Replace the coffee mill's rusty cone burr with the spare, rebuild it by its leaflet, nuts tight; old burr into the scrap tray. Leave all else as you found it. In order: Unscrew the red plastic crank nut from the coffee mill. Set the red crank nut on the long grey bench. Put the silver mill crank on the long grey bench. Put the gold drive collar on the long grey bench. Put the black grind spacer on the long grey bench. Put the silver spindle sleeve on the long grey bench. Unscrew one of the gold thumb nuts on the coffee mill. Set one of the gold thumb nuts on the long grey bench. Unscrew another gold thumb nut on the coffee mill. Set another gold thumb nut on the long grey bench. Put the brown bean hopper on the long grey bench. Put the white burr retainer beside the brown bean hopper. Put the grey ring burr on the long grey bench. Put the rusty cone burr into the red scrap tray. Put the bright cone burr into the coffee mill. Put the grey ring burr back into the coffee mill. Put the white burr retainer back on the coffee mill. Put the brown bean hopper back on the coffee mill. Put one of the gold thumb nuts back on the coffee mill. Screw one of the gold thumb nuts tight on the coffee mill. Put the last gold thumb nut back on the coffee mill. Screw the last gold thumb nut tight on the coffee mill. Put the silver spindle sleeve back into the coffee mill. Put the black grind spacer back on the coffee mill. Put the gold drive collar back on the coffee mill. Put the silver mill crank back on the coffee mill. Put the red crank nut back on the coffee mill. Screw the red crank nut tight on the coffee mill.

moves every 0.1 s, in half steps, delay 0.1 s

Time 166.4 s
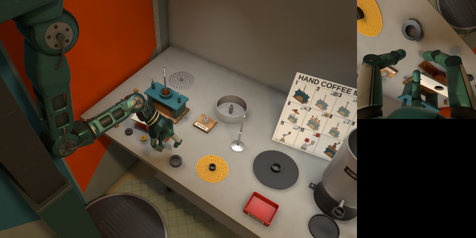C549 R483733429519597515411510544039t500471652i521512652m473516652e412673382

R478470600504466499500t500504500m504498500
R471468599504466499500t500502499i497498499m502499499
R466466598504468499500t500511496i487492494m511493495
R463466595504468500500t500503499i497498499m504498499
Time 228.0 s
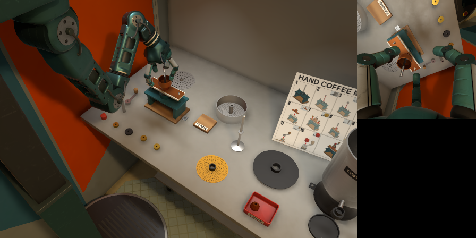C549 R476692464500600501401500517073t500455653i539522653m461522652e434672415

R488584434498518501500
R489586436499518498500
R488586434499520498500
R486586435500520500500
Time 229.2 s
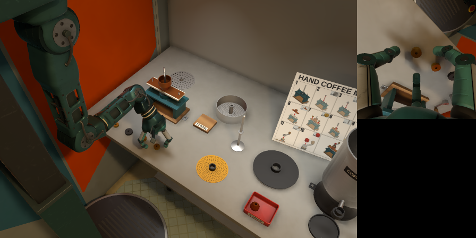C549 R470747433500600500412500547073t500455653i539522653m461522652e419674388

hold
hold
hold
R500510500t500506500i495497500m505497500
R500520500t500512500i490494500m510494500
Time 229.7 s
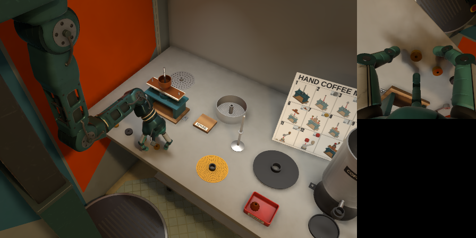C549 R471749433500600500412500547073t500455653i539522653m461522652e419674388

R502522499t500512500i489494500m510494500
R503518501t500504499i495497499m504498499
Rt500509497i489494496m511494496
Rt500502500i498499500m501499500
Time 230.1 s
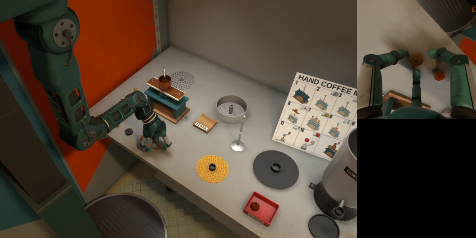C549 R471753433500600500412500547050t500467652i529517652m471517652e420674389

Rt500507498i493496498m507496498
Rt500498501i503502502m498501502
Rt500500501i500500501m499500501
Rt500501502i498499502m501499502
Rt500503501
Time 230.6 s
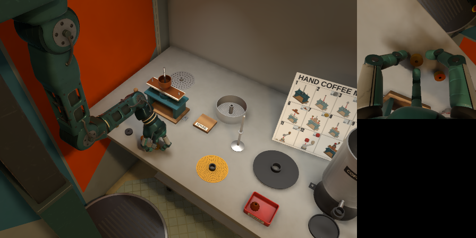C549 R471753433500600500412500547041t500471652i524514652m475515652e420674389

Rt500505500i496498500m504498500
Rt500506500i495497500m505497500
Rt500505500i495497500
Rt500505500i495497500m504497500
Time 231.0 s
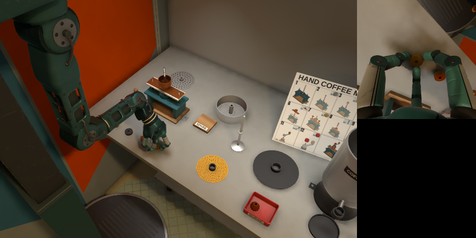C549 R471753433500600500412500547028t500478653i519511653m480512653e420674389

Rt500505500i495497500m505497500
Rt500501500i499499500
Rt500502499i497498498m501499499
Rt500506497i492495496m506497497
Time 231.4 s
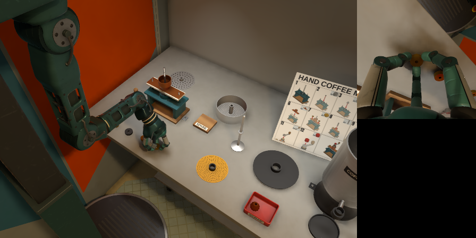C549 R471753433500600500412500547024t500480653i518510653m483510653e420674389

Rt500510495i487492493m511494494
R500494500t500511495i487492493m512493494
R501464502500498500500t500510496
R502432506500496500500
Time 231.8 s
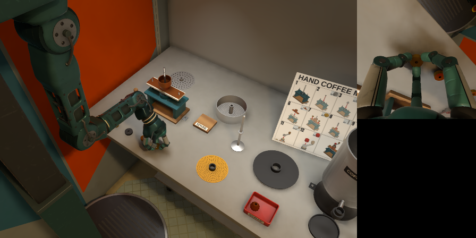C549 R471750433500600500412500547021t500481652i516509652m483510652e419674388

R507414519500496500500
R511410530500496500500t500511495i486492493m513493493
R519416546501496502500m513492493
R527422560499496503500
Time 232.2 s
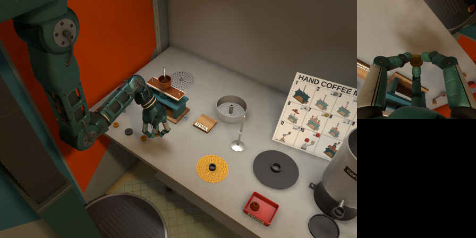C549 R473731439500600501410500544021t500481652i516509652m484509652e421674391

R530430568498496501500
R531436572500496500500t500508497i490494495m509495496
R535442577500496500500
R540450579500496500500
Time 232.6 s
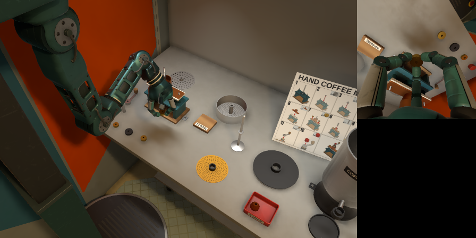C549 R480716455500600500409500541021t500481652i516509652m483510652e431674407

R547462579500496500500
R554474580500496500500
R553486574500496500500
R547498562
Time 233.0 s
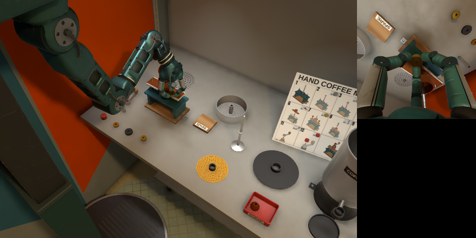C549 R491710472500600500408500538021t500481653i516509652m483510652e441668424

R533514541502498499500t500510496i488492494m511493495
R517524522t500511495i486492493m512493494
R505518507t500512495i486491493m513492493
R501506502t500510496i488492494m511493494
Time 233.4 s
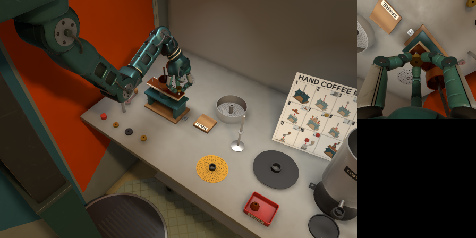C549 R495714478500600500407500537021t500481652i516509652m483510652e445665429

Rt500509496i489493495m510494495
Rt500508497i490493495m509494496
R500502500i490493495
R500506500499500498500i490493495
